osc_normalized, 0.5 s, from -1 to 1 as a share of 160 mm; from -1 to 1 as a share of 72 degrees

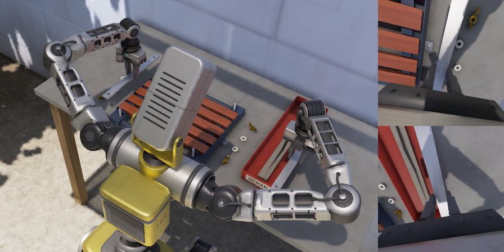R 375 -313 917, 0 0 -100, -5 -100 0, 26. L 442 393 885, 0 0 -100, 5 100 0, 26. Base. Camera -589 -440 1992, 60 33 -73, 52 -85 4

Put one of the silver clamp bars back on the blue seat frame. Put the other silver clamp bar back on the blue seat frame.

[0.015, 0.581, 0.003, -0.003, 0.000, 0.000, 0.98, -0.067, -0.131, 0.180, 0.000, 0.000, 0.000, 1.00, 0.000, 0.000, 0.000]
